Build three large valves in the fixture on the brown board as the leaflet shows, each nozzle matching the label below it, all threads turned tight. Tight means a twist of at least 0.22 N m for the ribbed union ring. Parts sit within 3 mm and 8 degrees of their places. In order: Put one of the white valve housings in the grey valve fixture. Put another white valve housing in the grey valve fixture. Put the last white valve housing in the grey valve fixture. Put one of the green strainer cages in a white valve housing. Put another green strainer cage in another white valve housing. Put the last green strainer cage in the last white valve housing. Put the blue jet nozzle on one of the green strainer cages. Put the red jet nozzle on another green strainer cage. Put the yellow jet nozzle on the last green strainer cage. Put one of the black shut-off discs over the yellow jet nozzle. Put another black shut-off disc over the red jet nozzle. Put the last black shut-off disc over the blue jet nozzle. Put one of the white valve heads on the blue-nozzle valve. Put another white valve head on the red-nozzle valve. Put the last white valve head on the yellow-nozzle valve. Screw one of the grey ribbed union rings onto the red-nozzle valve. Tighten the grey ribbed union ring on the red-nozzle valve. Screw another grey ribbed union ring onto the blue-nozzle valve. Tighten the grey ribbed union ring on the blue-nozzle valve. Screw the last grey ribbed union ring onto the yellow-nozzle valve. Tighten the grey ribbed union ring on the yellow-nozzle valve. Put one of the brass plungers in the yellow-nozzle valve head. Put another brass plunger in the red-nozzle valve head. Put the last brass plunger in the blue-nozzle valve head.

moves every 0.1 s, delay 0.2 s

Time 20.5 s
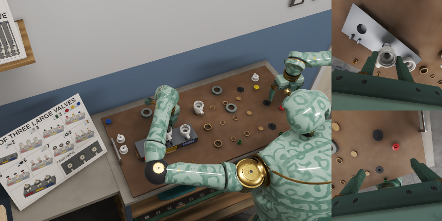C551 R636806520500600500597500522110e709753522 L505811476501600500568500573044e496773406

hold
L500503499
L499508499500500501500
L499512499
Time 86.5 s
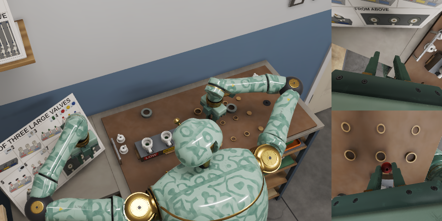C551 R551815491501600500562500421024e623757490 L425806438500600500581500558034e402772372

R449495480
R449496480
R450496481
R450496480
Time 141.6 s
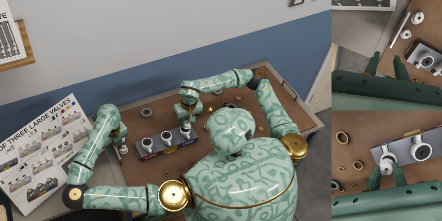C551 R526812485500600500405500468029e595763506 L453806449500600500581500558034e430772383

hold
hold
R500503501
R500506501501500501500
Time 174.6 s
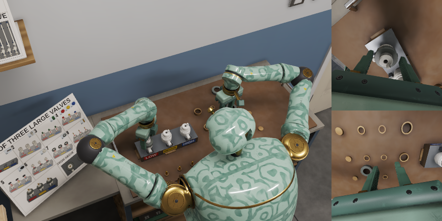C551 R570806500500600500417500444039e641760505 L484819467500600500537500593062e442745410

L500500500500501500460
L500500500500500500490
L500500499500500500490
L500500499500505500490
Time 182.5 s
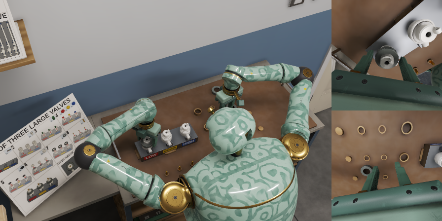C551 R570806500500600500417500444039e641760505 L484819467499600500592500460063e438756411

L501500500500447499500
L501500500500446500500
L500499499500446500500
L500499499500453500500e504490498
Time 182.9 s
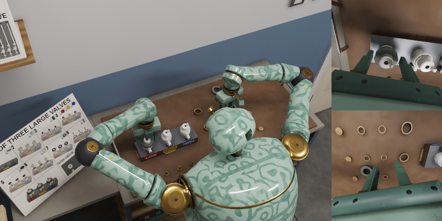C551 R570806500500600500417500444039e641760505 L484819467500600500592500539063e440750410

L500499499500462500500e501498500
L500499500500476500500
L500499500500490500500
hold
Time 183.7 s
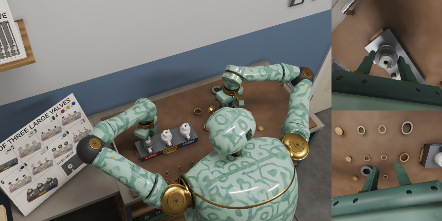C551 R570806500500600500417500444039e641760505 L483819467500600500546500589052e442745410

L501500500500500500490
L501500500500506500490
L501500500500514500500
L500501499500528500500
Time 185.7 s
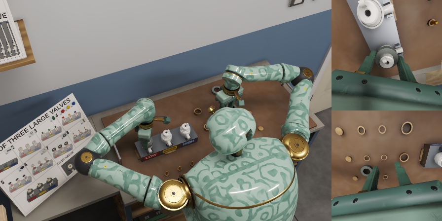C551 R570806500500600500417500444039e641760505 L484819467500600499475499403051e435769413

L499500500501553500500
L499500500501553501500
L500500500500554501500
L500500500500553501500
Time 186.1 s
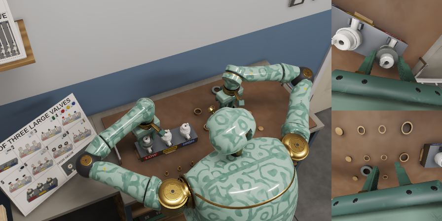C551 R570806500500600500417500444039e641760505 L484819467500600500413500450051e435775413

L500500500500552500500
L499500500500553500500
L499500500500553501500
L499500500500553501500e501508502
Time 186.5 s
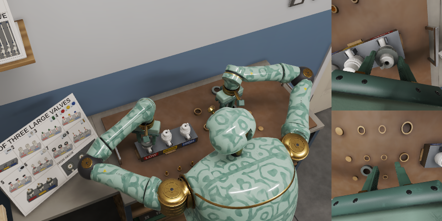C551 R570806500500600500417500444039e641760505 L484819467500600500404501528051e435781415

L499500500500553501500e500503501
L499500500500553501500
L499500500501553501500
L499500500501543501500
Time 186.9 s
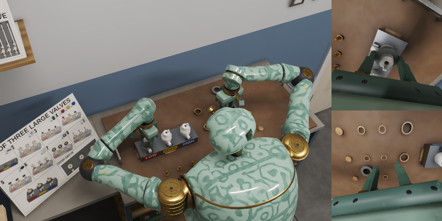C551 R570806500500600500417500444039e641760505 L484819467501600499453501588051e436786416

L499500500500529501500
L499500500500516501500
hold
hold
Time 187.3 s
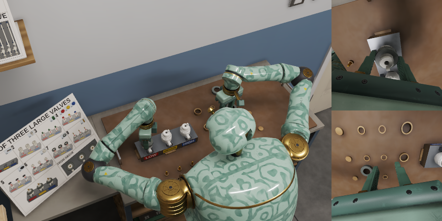C551 R570806500500600500417500444039e641760505 L484819467501600499507501600051e437790417

L499500500501499501511
hold
L500500500
L501499499500500500500
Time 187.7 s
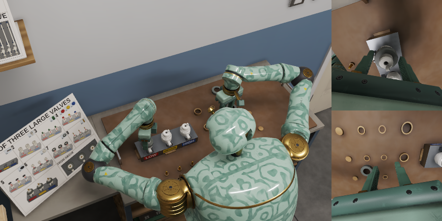C551 R570806500500600500417500444039e641760505 L484820467500600500509500600062e437791417

L501499499
L500499499500490500500
L500500500500477500500
L501500500500464500500
L501499499500454500500
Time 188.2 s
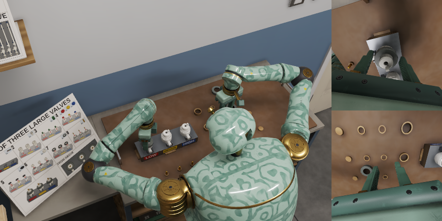C551 R570806500500600500417500444039e641760505 L484820467500600500504500600062e437790417

L500499499501450500500
L500499499501449500500
L500499499500449499500
L501499500500449499500e498488496
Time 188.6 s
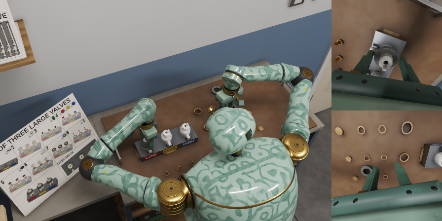C551 R570806500500600500417500444039e641760505 L484820467499600500443500582062e436784416

L501499500501449500500
L500499499501449500500
L500499499500449500500
L500499499500448500500
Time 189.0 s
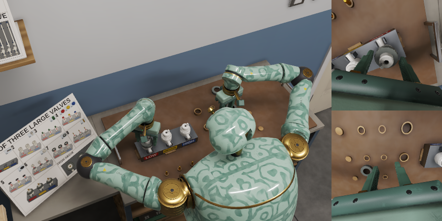C551 R570806500500600500417500444039e641760505 L484820467500600500404500528062e435778414

L501499500500449500500
L501500500500449500500
L501499500500449500500
L500499499501449500500
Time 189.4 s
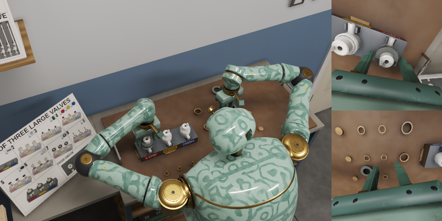C551 R570807500500600500417500444039e641760505 L484820467500600500417500444062e435771413

L500499499501449500500
L501499499500448499500
L501499500500449499500
L501500500500449500500
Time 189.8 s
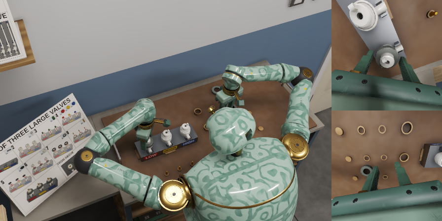C551 R570806500500600500417500444039e641760505 L483820467499600500480500402062e436765412

L501499499500449500500
L500499499500448500500
L500499499500449500500
L501499500500449500500
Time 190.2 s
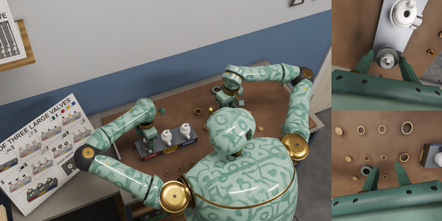C551 R570806500500600500417500444039e641760505 L484820467500600500554500416062e437760411

L501499500500449500500
L500499500500449500500
L500499499500449500500
L501500499500449500500
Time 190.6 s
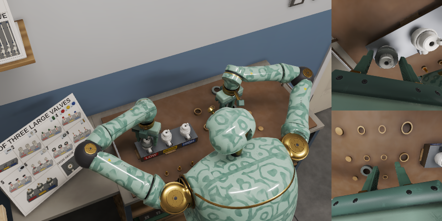C551 R570806500500600500417500444039e641760505 L484820467500600500598500479062e439753411

L501500499501449500500
L500499500501449500500e503491497
L500499500500455499500
L500499499500463499500e501499500
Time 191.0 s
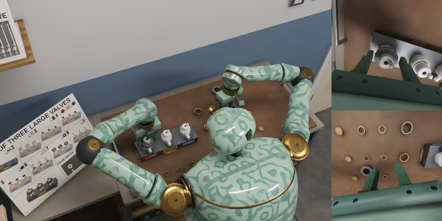C551 R570806500500600500417500444039e641760505 L484820467499600500584501554062e442747410

L501499499500476500500e499503501
hold
hold
L500499500500500500460
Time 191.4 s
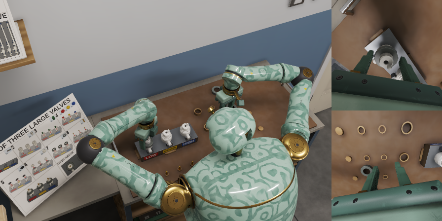C551 R570806500500600500417500444039e641760505 L484820467500600500544500590062e442746410

L500499499500500500460
L500499499500500500460
L500500500500500500490
L500500500500501500490
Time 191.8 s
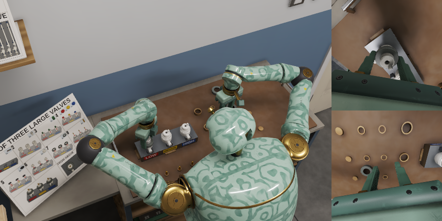C551 R570806500500600500417500444039e641760505 L484820467500600500542500591052e442746410

L500500500500506500490
L500500500500514500500
L500500499501527500500
L500500499501541500500
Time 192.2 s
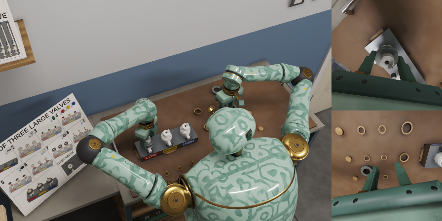C551 R570806500500600500417500444039e641760505 L484820467500600499548500588052e442746410

L500500500500548500500
L499500500500549501500
L499500500500549501500
L499500500500549501500
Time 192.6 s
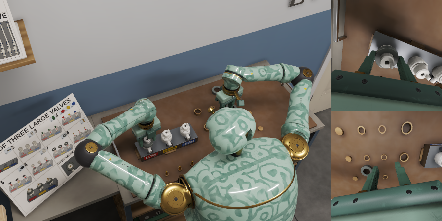C551 R570806500500600500417500444039e641760505 L484820467500600500590500544052e439752410

L499500500501549500500
L499500500501549500500
L499500500501550501500
L499499500501550501500
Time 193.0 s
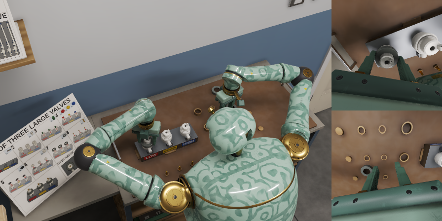C551 R570806500500600500417500444039e641760505 L484820467501600500596499471052e437758411

L499499501501550501500
L499500501501549501500
L499500501501549501500
L499500501501549501500
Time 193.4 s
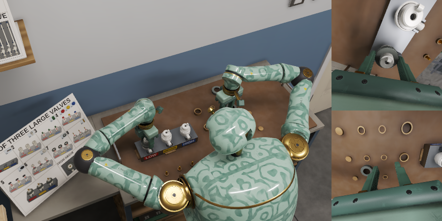C551 R570806500500600500417500444039e641760505 L484820467501600499550499413052e436764412

L499500501501540501500
L499500501501528501500
L499500501502520501500
L500500501502516500500
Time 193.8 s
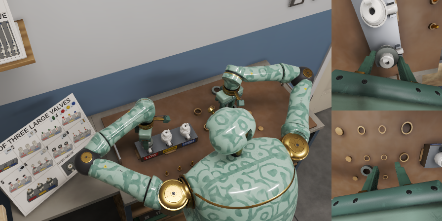C551 R570806500500600500417500444039e641760505 L484820467500600499493499400052e435769413

L500499501501514500500
L499499501501514500500
L499499501501514500500
L499499500501515500500
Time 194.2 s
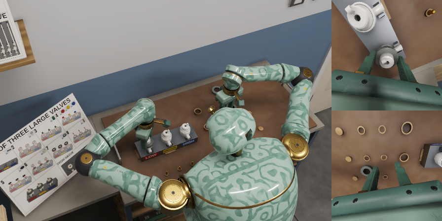C551 R570806500500600500417500444039e641760505 L484820467500600499464499407052e435771413

L500499500501515501500
L499499500501515500500
L500499500501516500500
L500499500501515500500
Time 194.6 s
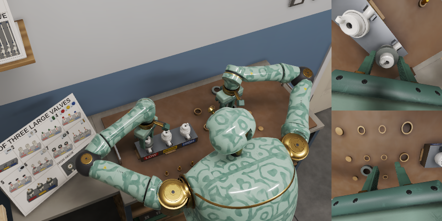C551 R570806500500600500417500444039e641760505 L484820467500600499446499416052e435773413

L500499499500511500500
L500499499500506500500
hold
hold
